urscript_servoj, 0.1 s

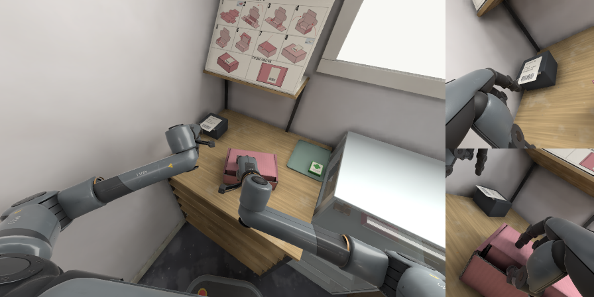R joints 25 36 -65 116 -18 -71 83, 514 -6 835, 34 11 -93, 94 2 35, 15, tips 23 33 120, 27 87 125, 6 44 73, -13 41 65. L joints 28 52 -46 117 9 -73 72, 598 182 885, 22 3 -98, -96 -15 -22, 71, tips 17 13 122, 29 -105 124, 6 -44 74, -13 -40 67. Torso joints 621. Base. Camera 126 11 1376, 68 9 -73, 13 -99 0
servoj([0.4355, 0.6239, -1.1411, 2.0244, -0.3185, -1.2456, 1.4491]) # right
rq_move(214) # right
set_thumb([0.023, 0.033, 0.120]) # right
set_index([0.027, 0.087, 0.125]) # right
set_middle([0.006, 0.044, 0.073]) # right
set_ring([-0.013, 0.041, 0.065]) # right
servoj([0.4839, 0.9073, -0.8090, 2.0379, 0.1602, -1.2768, 1.2531]) # left
rq_move(67) # left
set_thumb([0.017, 0.013, 0.122]) # left
set_index([0.029, -0.105, 0.124]) # left
set_middle([0.006, -0.044, 0.074]) # left
set_ring([-0.013, -0.040, 0.067]) # left
set_torso([0.621])
set_base([0.000, 0.000, 0.0000])

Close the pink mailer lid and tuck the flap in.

servoj([0.5061, 0.6037, -1.1081, 2.0063, -0.1235, -1.2958, 1.3692]) # right
rq_move(178) # right
set_thumb([0.016, 0.017, 0.124]) # right
set_index([0.026, 0.082, 0.125]) # right
servoj([0.4872, 0.9064, -0.8083, 2.0355, 0.1641, -1.2775, 1.2510]) # left
rq_move(68) # left
set_thumb([0.016, 0.013, 0.122]) # left
set_index([0.028, -0.105, 0.123]) # left
set_torso([0.620])
